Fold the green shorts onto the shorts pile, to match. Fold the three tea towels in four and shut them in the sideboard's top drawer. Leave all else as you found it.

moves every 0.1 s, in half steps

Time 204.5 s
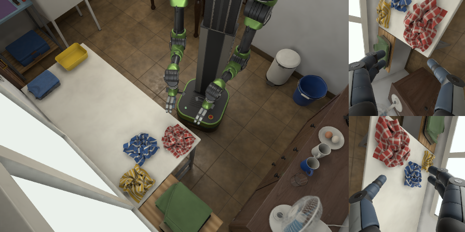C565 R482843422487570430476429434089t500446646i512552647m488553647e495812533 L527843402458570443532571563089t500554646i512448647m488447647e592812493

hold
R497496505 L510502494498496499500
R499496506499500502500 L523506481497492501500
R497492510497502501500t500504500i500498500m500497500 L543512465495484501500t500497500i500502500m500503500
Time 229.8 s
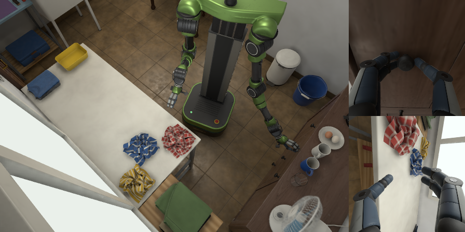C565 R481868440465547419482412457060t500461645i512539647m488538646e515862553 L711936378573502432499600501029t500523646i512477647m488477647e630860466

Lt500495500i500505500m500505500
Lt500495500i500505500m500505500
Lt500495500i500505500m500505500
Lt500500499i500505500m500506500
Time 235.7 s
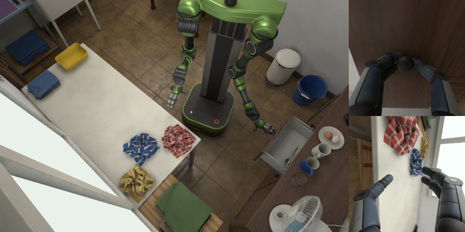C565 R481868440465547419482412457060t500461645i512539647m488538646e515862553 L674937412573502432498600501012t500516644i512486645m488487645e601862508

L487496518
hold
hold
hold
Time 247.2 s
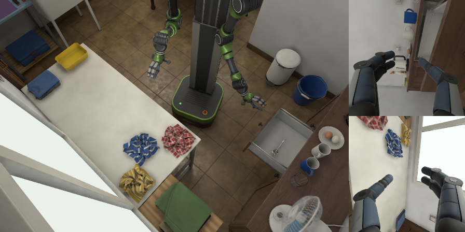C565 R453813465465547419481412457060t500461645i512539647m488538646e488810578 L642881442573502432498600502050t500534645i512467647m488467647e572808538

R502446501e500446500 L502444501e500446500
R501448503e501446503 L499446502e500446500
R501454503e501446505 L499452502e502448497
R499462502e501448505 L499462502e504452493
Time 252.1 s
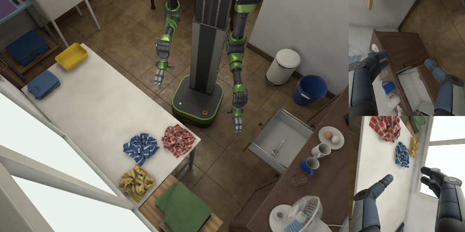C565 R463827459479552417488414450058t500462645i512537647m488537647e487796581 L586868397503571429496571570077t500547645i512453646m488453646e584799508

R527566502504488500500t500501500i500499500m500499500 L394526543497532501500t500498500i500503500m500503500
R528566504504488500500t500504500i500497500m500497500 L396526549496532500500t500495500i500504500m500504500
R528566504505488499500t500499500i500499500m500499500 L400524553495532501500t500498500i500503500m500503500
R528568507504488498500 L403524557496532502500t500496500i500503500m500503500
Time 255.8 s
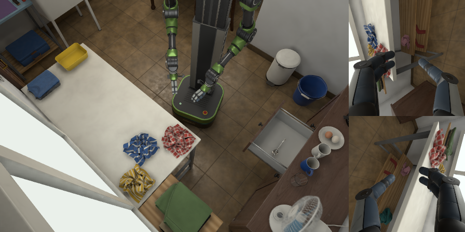C565 R486885477506561421504421439051t500466646i512534647m488534647e484795585 L525885460438561451548579538050t500534645i512467647m488467647e606794532

B519526482
B525533477
B531540473
B535545468
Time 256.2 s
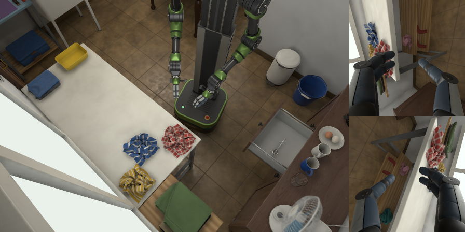C565 R490885466500561421500421439051t500466646i512534647m488534647e494795573 L528885446435561455551579535050t500534645i512467647m488467647e612794513

B538549465
B540552463
B541553463
B540553463
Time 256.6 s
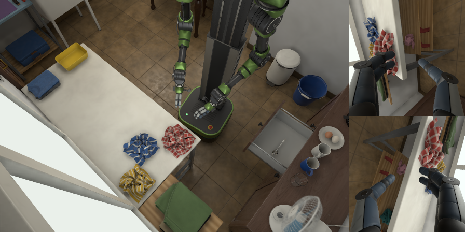C565 R493885447492561421493421439051t500466646i512534647m488534647e510795554 L529885423430561463554579529050t500534645i512467647m488467647e620794481

B539551464
B537548465
B534544469
B529538473
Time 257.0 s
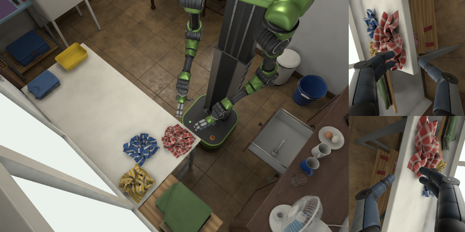C565 R495885428483562423487421440051t500466646i512534647m488534647e522795534 L528885401427561470557579523050t500534645i512467647m488467647e625794449

B523531478
B517523483
B511515489
B505507496
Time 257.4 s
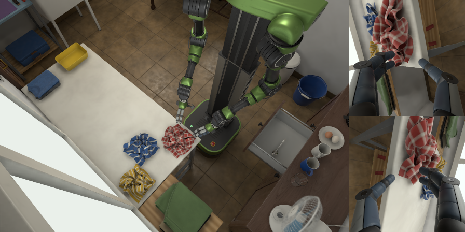C565 R495885419479562424484421441051t500466646i512534647m488534647e528794523 L526885390425561474558579520050t500534645i512467647m488467647e626794433

hold
hold
hold
hold
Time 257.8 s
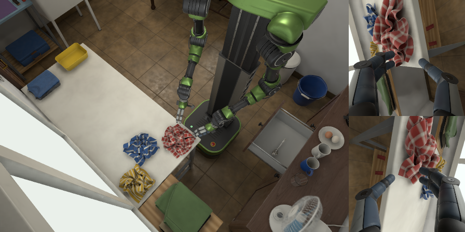C565 R495885420479561424484421441051t500466646i512534647m488534647e528795523 L526885391425561474558579520050t500534645i512467647m488467647e626794433

hold
R504502498500504500500
R509506501497508501500
R512512503497514501500
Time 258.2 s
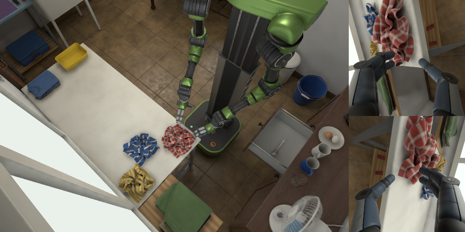C565 R495885419478561424483421441051t500466646i512534647m488534647e527795523 L526885390425561474558579520050t500534645i512467647m488467647e626794433

R516518504496520502500
R515524502496526502500
R513528498494528503500
R507532495495524501500
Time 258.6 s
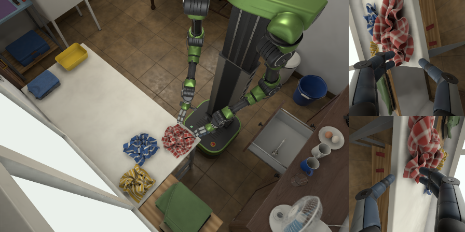C565 R497889420467559426476419446051t500466646i512534647m488534647e523795523 L526885390425561474558579520050t500534645i512467647m488467647e626794433

R503534495497516501500
R499536495
R494536494
R492530493
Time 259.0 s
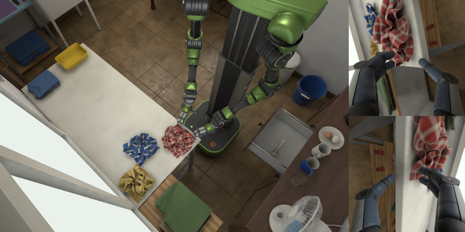C565 R497895419462558428473418449051t500466646i512534647m488534647e521796518 L526885390425561474558579520050t500534645i512467647m488467647e626794433

R492524493500500500500
hold
hold
R500502500
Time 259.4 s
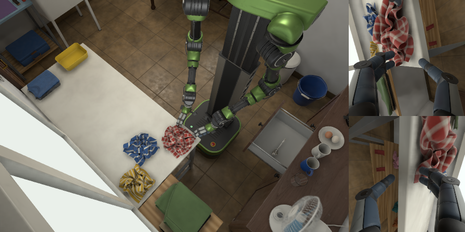C565 R496898418462558428473418449051t500466646i512534647m488534647e521797515 L526885390425561474558579520050t500534645i512467647m488467647e626794433

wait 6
R500500500
hold
hold
R502500501
hold
R502500504
R505500507
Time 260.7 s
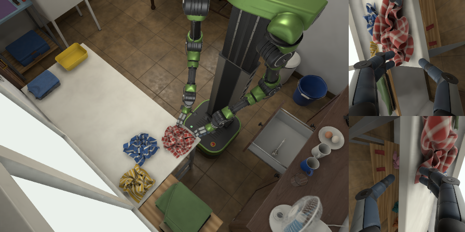C565 R496898418462558428473418449051t500466646i512534647m488534647e521797515 L526885390425561474558579520050t500534645i512467647m488467647e626794433

R510500510
R512500511
R513500514
R513500514
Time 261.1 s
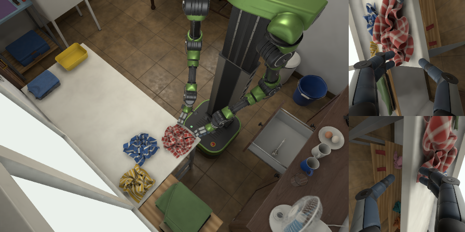C565 R498898420462558428473418449051t500466646i512534647m488534647e521797516 L526885390425561474558579520050t500534645i512467647m488467647e626794433

R513502514
R513500514
R510500510
hold
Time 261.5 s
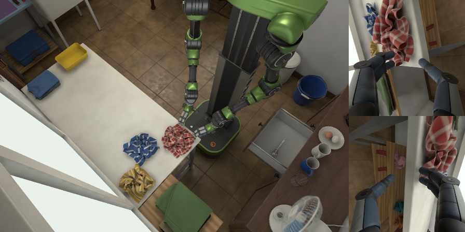C565 R500899422462558428473418449051t500466646i512534647m488534647e520796518 L526885390425561474558579520050t500534645i512467647m488467647e626794433

hold
hold
R497492498
R490486497
R486486492
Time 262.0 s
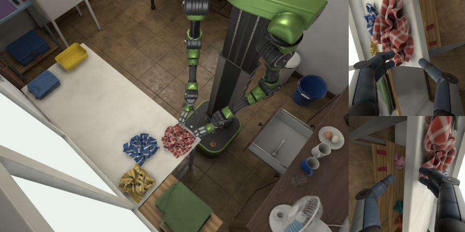C565 R499898421462558428473418449051t500466646i512534647m488534647e520796519 L526885390425561474558579520050t500534645i512467647m488467647e626794433

R485490489
R485498487
R484502484
R488504489
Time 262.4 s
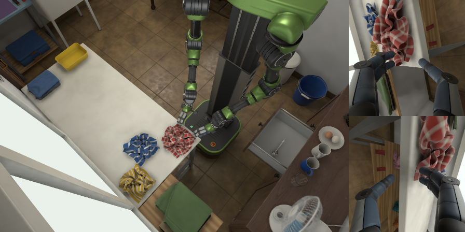C565 R497897419462558428473418449051t500466646i512534647m488534647e521796517 L526885390425561474558579520050t500534645i512467647m488467647e626794433

hold
hold
hold
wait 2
R500502500
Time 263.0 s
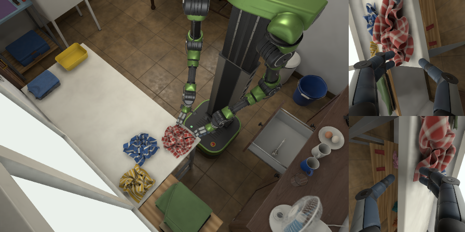C565 R496897419462558428473418449051t500466646i512534647m488534647e521797516 L526885390425561474558579520050t500534645i512467647m488467647e626794433

R500506500
R500508500
R502508501
R502506501
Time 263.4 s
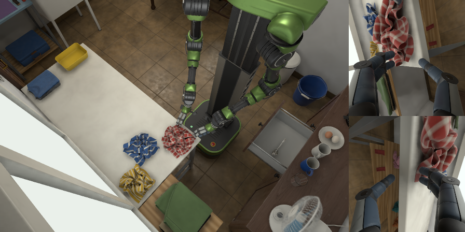C565 R496898418462558428473418449051t500466646i512534647m488534647e521797515 L526885390425561474558579520050t500534645i512467647m488467647e626794433

R502506501
R500506500
R500508500
R500508500
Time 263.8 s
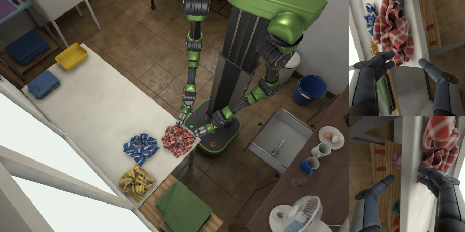C565 R496899418462558428473418449051t500466646i512534647m488534647e521797515 L526885390425561474558579520050t500534645i512467647m488467647e626794433

R502508501
R500498500m500499500
R500496500500500500500i500497500m500498500
Ri500496500m500497500
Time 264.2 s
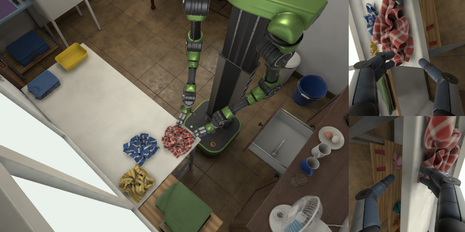C565 R496900418462557428473418449052t500466646i512535647m488534647e521797515 L526885390425561474558579520050t500534645i512467647m488467647e626794433

Ri500497499m500498500
Ri500497499m500499500
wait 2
R502504501
R501504503i500498500
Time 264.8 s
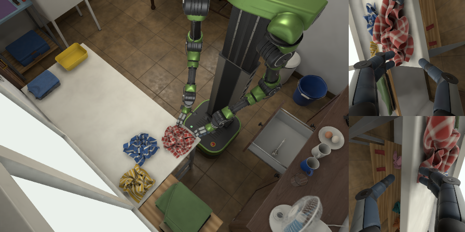C565 R496900418461557428473418449051t500466646i512534646m488534647e521797515 L526885390425561474558579520050t500534645i512467647m488467647e626794433

R506504506
R508502509
R511502513
R511502513i500496500
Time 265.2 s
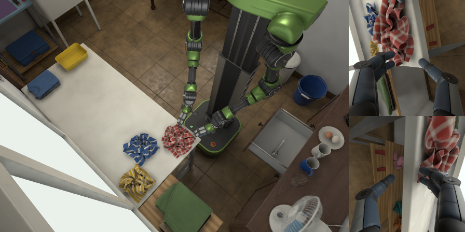C565 R497900420461557428473418449052t500466646i512535647m488534647e521797515 L526885390425561474558579520050t500534645i512467647m488467647e626794433

R511502513
R513502514i500495500m500498500
R513502514
R511502513m500497500
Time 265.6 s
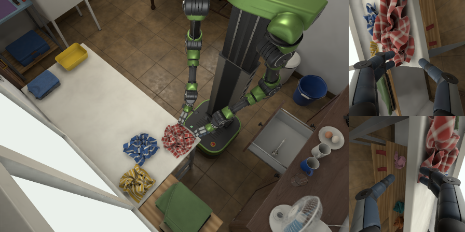C565 R499900422461557428473418450052t500466646i512535647m488535647e520796517 L526885390425561474558579520050t500534645i512467647m488467647e626794433

Ri500494499m500497499
R503502506m500496499
R502502504i500493499
hold
Ri500493499
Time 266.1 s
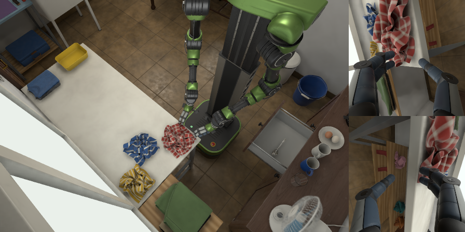C565 R500900422461557427473418450051t500466646i512534647m488534646e520796518 L526885390425561474558579520050t500534645i512467647m488467647e626794433

hold
R501496503m500496500
R501488503i500492499
R497482498
R491478492m500499500
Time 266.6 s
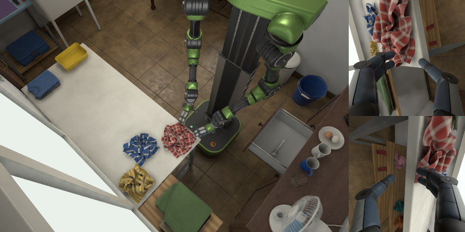C565 R500898422462557428473418449046t500466646i512528646m488531646e520796519 L526885390425561474558579520050t500534645i512467647m488467647e626794433

R484484484i500501500m500502500
R481494480i500505501
R483502481i500506501
R490508490
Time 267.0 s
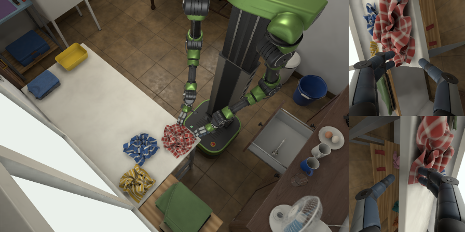C565 R497897419462558428473418449049t500466646i512532647m488532646e521796518 L526885390425561474558579520050t500534645i512467647m488467647e626794433

R496508495m500501500
hold
hold
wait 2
R500502500
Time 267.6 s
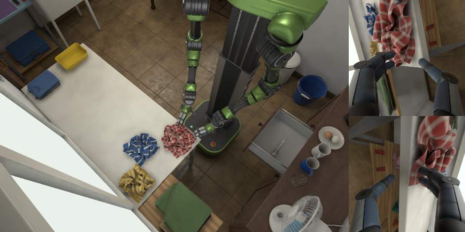C565 R496898419462557428473418449050t500466646i512533647m488533646e521797516 L526885390425561474558579520050t500534645i512467647m488467647e626794433

R500506500
R500508500
R500508500
R500508500
